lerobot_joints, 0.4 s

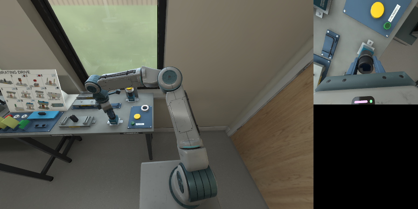R joints -5 56 76 88 -55 80 -35, 435 409 901, 1 -1 -100, -86 -51 -1, 42. Torso joints 407. Base. Camera 4 145 1419, 69 -5 -73, -7 -100 0
{"j1.pos": -5.1, "j2.pos": 55.6, "j3.pos": 76.1, "j4.pos": 87.8, "j5.pos": -55.0, "j6.pos": 80.1, "j7.pos": -35.1, "grip.pos": 38, "t1.pos": 407.4, "forward.pos": 0.0, "left.pos": 0.0, "turn_left.pos": 0.0}

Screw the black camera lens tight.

{"j1.pos": -7.2, "j2.pos": 48.9, "j3.pos": 67.6, "j4.pos": 88.7, "j5.pos": -47.4, "j6.pos": 73.5, "j7.pos": 14.1, "grip.pos": 29, "t1.pos": 408.1, "forward.pos": 0.0, "left.pos": 0.0, "turn_left.pos": 0.0}
